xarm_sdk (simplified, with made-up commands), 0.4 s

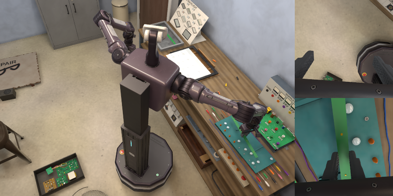R 291 -615 832, 0 0 -100, -75 66 0, 19. L 439 455 897, 0 0 -100, 0 -100 0, 110. Base. Camera -747 -476 2223, 53 33 -78, 55 -83 2
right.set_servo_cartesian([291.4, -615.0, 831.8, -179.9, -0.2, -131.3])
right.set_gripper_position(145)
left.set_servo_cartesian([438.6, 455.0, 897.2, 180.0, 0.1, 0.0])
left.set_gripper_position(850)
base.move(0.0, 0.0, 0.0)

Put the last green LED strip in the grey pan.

right.set_servo_cartesian([276.5, -581.1, 831.4, -180.1, -0.1, -143.6])
right.set_gripper_position(68)
left.set_servo_cartesian([438.8, 454.8, 897.3, 180.0, 0.1, 0.0])
base.move(0.1, 0.0, 0.0)
